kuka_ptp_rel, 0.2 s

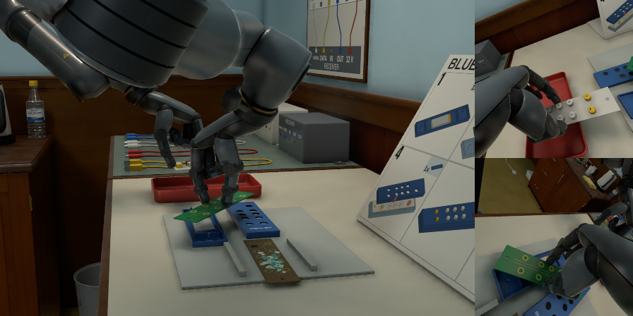R joints 44 40 -58 102 89 -70 -62, 446 -7 62, 0 1 -100, -49 87 0, 10, tips 16 27 124, 25 63 126, 6 45 64, -13 42 57. L joints 6 81 -53 131 7 -40 96, 442 212 75, 3 -29 -96, -100 -9 0, 15, tips 17 -24 123, 25 -69 125, 6 -44 67, -13 -41 60. Torso joints 709. Camera 230 -805 275, 29 94 -19, 95 -30 0

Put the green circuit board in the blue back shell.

R: PTP_REL {A1 2.06, A2 -2.69, A3 -1.05, A4 -2.61, A5 2.27, A6 -4.11, A7 -6.54}
R: GRIP(0.0)
L: GRIP(0.3)
